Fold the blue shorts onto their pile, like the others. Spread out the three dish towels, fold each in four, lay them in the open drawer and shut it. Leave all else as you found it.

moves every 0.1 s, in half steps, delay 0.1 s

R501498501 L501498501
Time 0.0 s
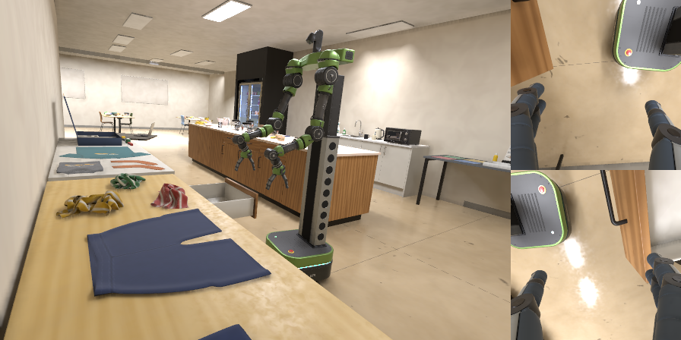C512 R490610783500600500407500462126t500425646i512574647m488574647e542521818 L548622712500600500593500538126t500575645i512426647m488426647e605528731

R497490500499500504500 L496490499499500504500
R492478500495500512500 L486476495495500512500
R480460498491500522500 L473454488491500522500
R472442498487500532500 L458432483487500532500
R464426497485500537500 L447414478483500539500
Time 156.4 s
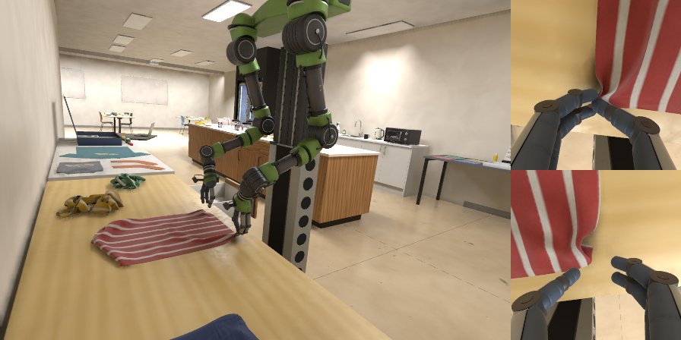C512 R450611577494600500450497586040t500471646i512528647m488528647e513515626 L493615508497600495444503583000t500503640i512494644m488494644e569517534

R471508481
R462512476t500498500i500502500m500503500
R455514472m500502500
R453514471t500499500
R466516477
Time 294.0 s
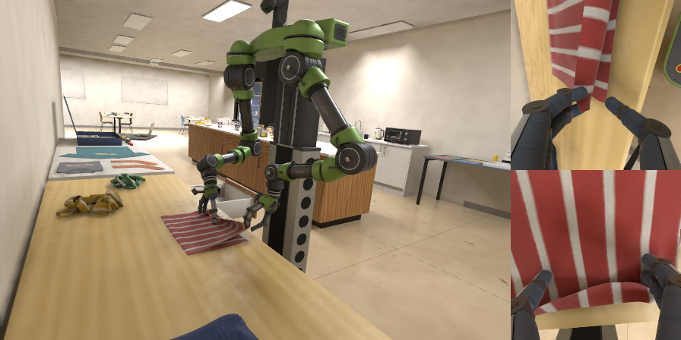C512 R455618550494600498447499585118t500432645i512567647m488567646e497547637 L504610514441572463561570538024t500521646i512480647m488480647e583528470

R539502528
R538502527
R536502525
R528506517
R519508512
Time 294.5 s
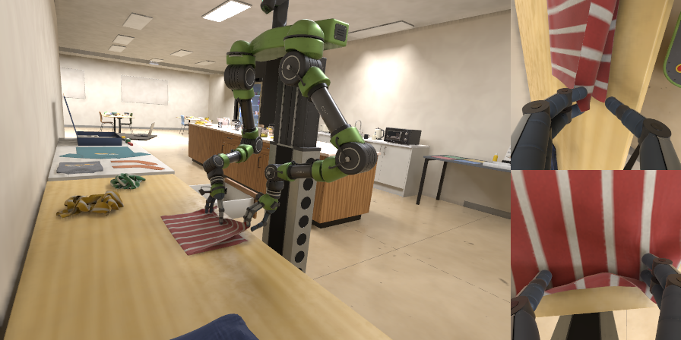C512 R464619556494600499447498585118t500432645i512567647m488567646e499544645 L504610514441572463561570538024t500521646i512480647m488480647e583528470

R510508507
hold
hold
hold
hold
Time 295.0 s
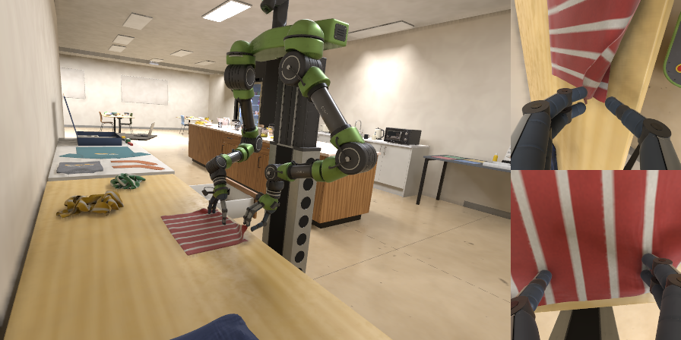C512 R465620557494600498447498585118t500432645i512567647m488567646e499543646 L504610514441572463561570538024t500521646i512480647m488480647e583528470

hold
hold
L500510497500508497500t500503500i500497500m500497500
L501520493501518496500
Rt500501500 L502526486503524494500t500505500i500495500m500495500
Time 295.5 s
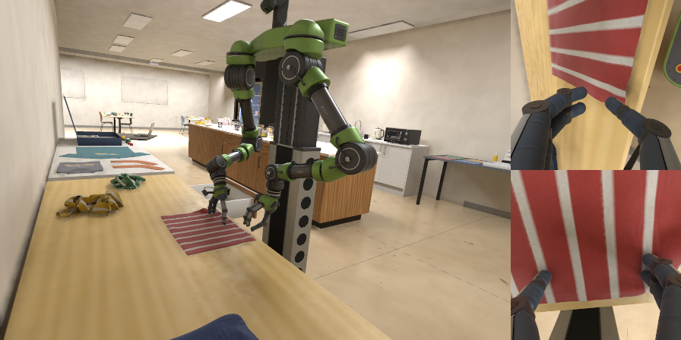C512 R465620557494600498447499585119t500432645i512567647m488567646e499543646 L504610514441572463561570538025t500522646i512480647m488479647e583528471

L506526481503526494500t500503500i500497500m500498500
L513518477503522494500t500504500i500496500m500496500
L519510474501518496500
L521502474501514496500t500503500i500496500m500496500
Rt500501501 L520500475503512497500
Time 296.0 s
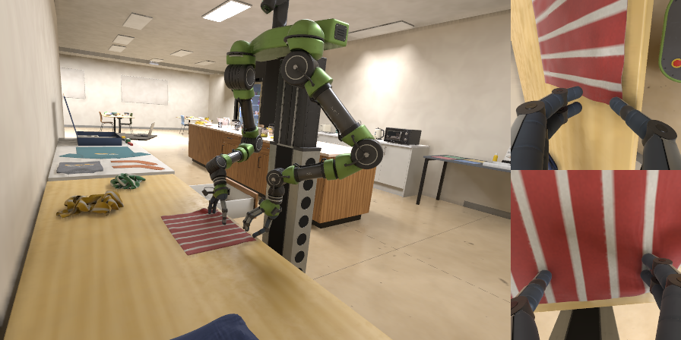C512 R465620557494600498447499585118t500432645i512567647m488567646e499543646 L505615510439574473569567529036t500527646i512474647m488474647e600526492

L517498478501510499500t500502499
L516500479501510499500t500502499i500498499m500498499
L515500481500510497500m500498500
L513500480500508497500i500499500
L511500483500506497500
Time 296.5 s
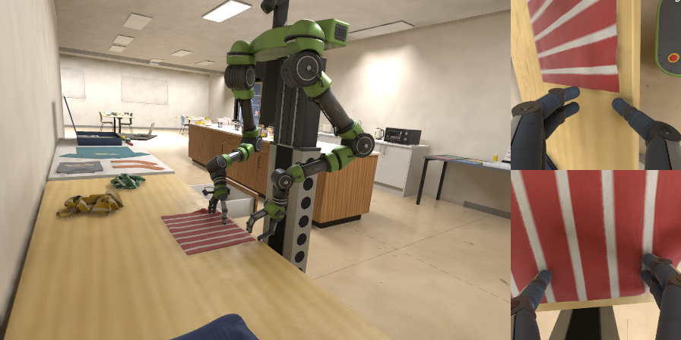C512 R466620557494600498447499585118t500432646i512567647m488567646e499543646 L509615506438576479572565525042t500530645i512471646m488471647e604523538

Rt500501500 L508500488501504499500
L504500493
hold
hold
hold
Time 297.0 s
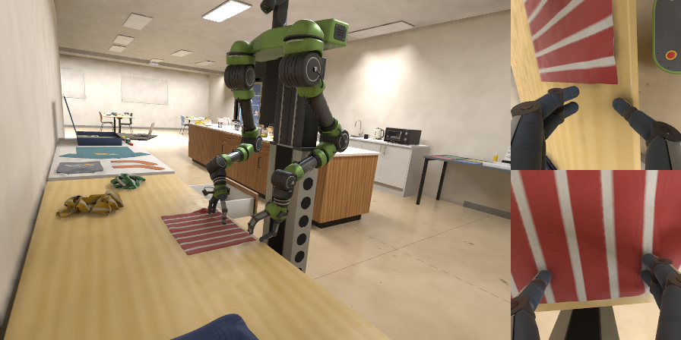C512 R465620557494600498447499585119t500431645i512567647m488567646e499543646 L510615504438576481573564523043t500531645i512470647m488470647e590523562

hold
hold
R499494499t500503501i500498501m500497501 L494486495501492499500t500501500i500499500
R499484499t500509502i500493502m500493502 L485470489504484498500t500502500i500498500m500498500
R500472497499500504500t500520504i500485503m500485503 L475446480508472497500t500502500
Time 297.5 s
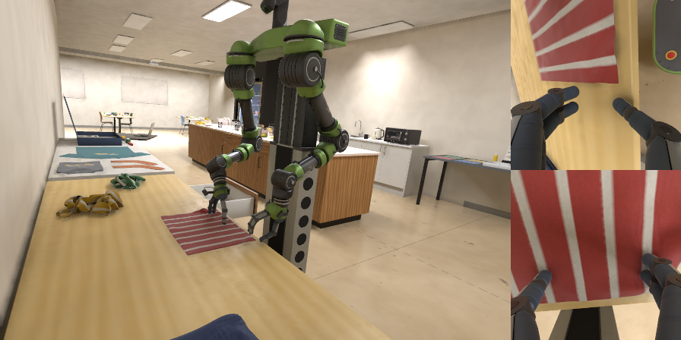C512 R465620557494600498447499585116t500433646i512566647m488566647e499543646 L510614504439577480573564524044t500531645i512470647m488470647e590523562

R501462496t500530502i500477502m500477502 L465430473513462498500t500503500i500497500m500497500
R500458497497500506500t500529500i500477501m500477501 L458422469517456496500i500498500
R497458497496500504500t500489496i500508497m500507497 L452424472518454498500i500498500
R496462502496500504500t500480497i500513497m500513497 L445436477521456498500
R495466506496500504500t500495497i500498497m500499497 L438450484524458500500t500501500m500499500
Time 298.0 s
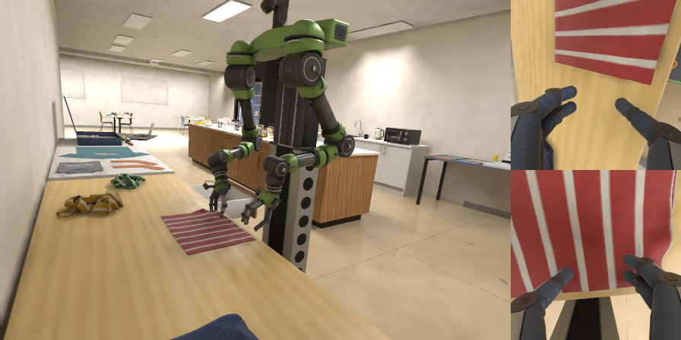C512 R465612557491600496447498585088t500448647i512553648m488552648e499542649 L502599498448580472563559551050t500534645i512467647m488467647e592529550

R493470507496500507500t500499499i500498499m500499499 L436460487528460502500i500499500
R492472509496500507500t500499500i500500499m500501500 L433464490530460503500t500502500m500498500
R492472509496500507500t500495500 L432464489531460504500t500501500i500499500
R491472510496500507500t500500499i500501500m500501500 L432464489531460504500t500501500i500498500
R493472510496500507500 L432464489529458504500
